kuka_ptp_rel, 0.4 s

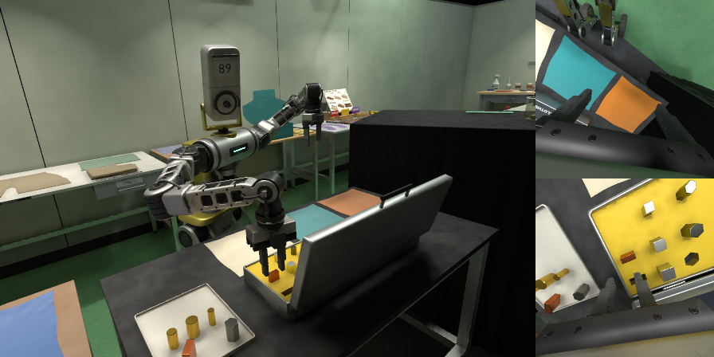R joints 80 59 -70 78 83 -101 50, 495 -398 112, 0 1 -100, 53 85 0, 33. L joints 154 67 -119 121 125 -104 52, 299 280 282, 0 0 -100, 0 100 0, 110. Torso joints 359. Base. Camera 855 -955 557, -52 80 -31, 85 53 -6

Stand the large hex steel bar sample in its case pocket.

R: PTP_REL {A1 -1.23, A2 5.34, A3 1.52, A4 -7.15, A5 -0.84, A6 0.80, A7 -7.34}
R: GRIP(34.5)
